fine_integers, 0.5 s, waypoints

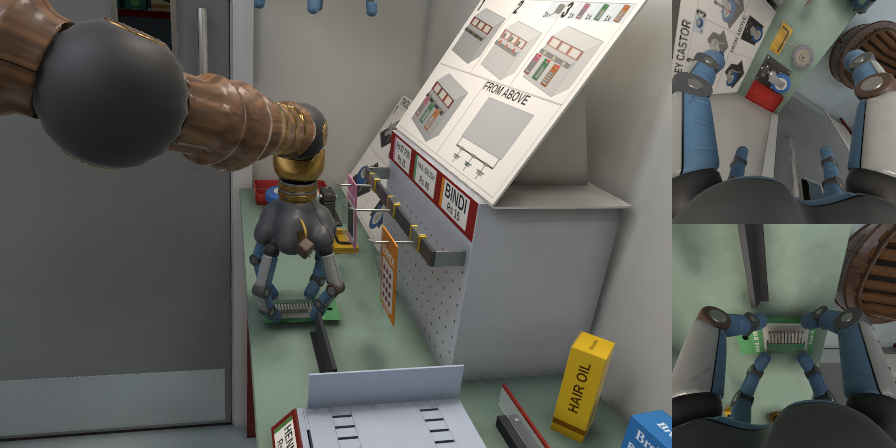R 625 159 25, 0 0 -100, -82 57 0, 72, tips 0 -46 178, 45 -1 178, -1 46 178, -46 1 178. L 625 537 476, 0 0 -100, 0 -100 0, 195, tips 0 110 179, 110 0 179, 0 -110 179, -110 0 179. Base. Camera 670 -653 492, 2 93 -37, 100 1 6
62540,15912,2544,-14580,27823,-43,7201,0,-4599,17848,4544,-65,17797,-83,4562,17806,-4557,74,17815,62479,53738,47620,31406,-8,-42,19540,0,10977,17882,10982,1,17879,0,-10982,17879,-10985,-1,17878,0,0,0

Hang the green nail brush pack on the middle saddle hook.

62942,16000,5730,-13275,25358,-1322,5726,0,-4151,17726,4021,62,17690,117,3961,17606,-3957,-226,17615,62439,53705,47665,31403,-8,-39,19540,0,10978,17882,10985,1,17878,0,-10985,17878,-10986,-1,17877,-5,18,-1
